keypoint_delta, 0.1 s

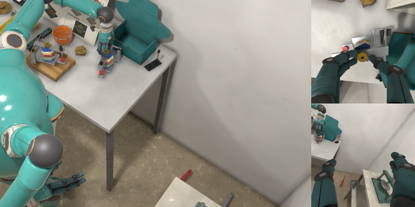R -173 1282 575, 73 9 67, 61 -52 -60, 126, tips 0 -75 146, 12 74 147, -12 74 147. L -97 1509 1323, 2 100 0, 48 0 88, 27, tips 0 23 146, 12 -21 146, -12 -21 147. Base. Camera 1629, 8 83 56, 100 -10 0

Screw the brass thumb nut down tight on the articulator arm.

R500500500 L499500499477500503523500500t500500500i500500500m500501500 B500500500
